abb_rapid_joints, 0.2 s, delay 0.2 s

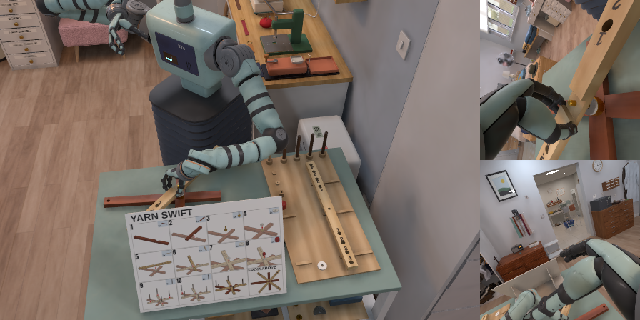R joints 109 56 -48 132 -135 73 -60, 342 72 499, -2 91 -42, 100 4 4, 81, tips 13 -10 103, 18 89 104, 3 90 105. L joints 25 55 -13 104 114 -88 -50, 462 271 68, 31 -3 -95, 9 100 0, 26, tips 14 -20 104, 20 -58 105, 4 -58 105. Torso joints 254. Base. Camera 1092 1012 1185, -56 -41 -72, -59 81 -1
T_ROB_R: MoveAbsJ [108.6,56.2,-48.2,132.0,-135.0,73.1,-60.4], vmax, fine, tool0;
T_ROB_R: g_MoveTo 80.6;
T_ROB_R: Set_thumb [12.6,-10.3,103.3];
T_ROB_R: Set_index [17.8,89.0,104.3];
T_ROB_R: Set_middle [3.4,89.6,105.3];
T_ROB_L: MoveAbsJ [24.6,55.4,-13.4,103.6,114.3,-88.0,-49.6], vmax, fine, tool0;
T_ROB_L: g_MoveTo 25.8;
T_ROB_L: Set_thumb [13.6,-19.6,104.2];
T_ROB_L: Set_index [19.6,-58.3,105.3];
T_ROB_L: Set_middle [4.0,-57.7,105.2];
Set_torso [253.7];
Set_base [0.0,0.0,0.0];

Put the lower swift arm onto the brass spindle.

T_ROB_L: MoveAbsJ [24.1,54.5,-13.6,102.6,113.4,-87.5,-50.9], vmax, fine, tool0;
T_ROB_L: g_MoveTo 11.2;
T_ROB_L: Set_thumb [14.7,-49.6,93.2];
T_ROB_L: Set_index [17.9,-42.4,100.4];
T_ROB_L: Set_middle [4.1,-43.7,99.2];
